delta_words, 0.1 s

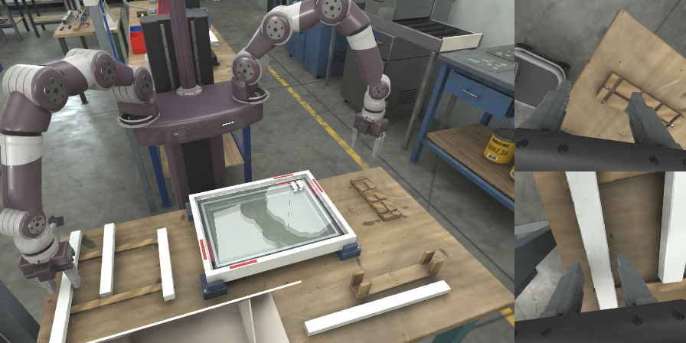R -489 701 460, -1 100 1, 95 0 30, 44. L 365 621 925, 1 100 0, 64 -1 -77, 73. Base. Camera 741, -1 61 79, 100 1 0

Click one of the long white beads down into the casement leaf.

R down 2 tipaway 0 L right 0 B500500500
